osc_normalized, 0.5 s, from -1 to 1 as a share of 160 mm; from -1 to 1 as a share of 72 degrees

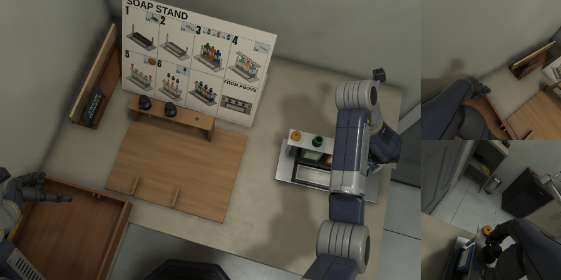R 531 -453 156, -1 0 -100, -39 -92 0, 36, tips 14 21 124, 24 72 125, 6 73 126, -10 42 56, -22 41 51. L 340 303 197, 36 -56 -75, -44 -81 39, 96, tips 15 12 123, 21 -106 124, 4 -106 125, -13 -107 122, -28 -104 102. Base. Camera 173 -94 1072, 35 5 -94, 11 -99 -1

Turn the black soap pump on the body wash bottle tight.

[0.000, -0.004, -0.004, 0.001, -0.003, 0.382, 0.04, 0.000, 0.000, 0.000, 0.000, 0.008, 0.001, 0.000, 0.000, 0.000, 0.001, -0.008, 0.040, 0.004, -0.003, 0.042, 0.002, 0.001, -0.001, 0.000, 0.000, 0.000, -1.00, 0.000, 0.000, 0.000, 0.000, 0.000, 0.000, 0.000, 0.000, 0.000, 0.000, 0.000, 0.000, 0.000, 0.000, 0.000, 0.000, 0.000, 0.000]
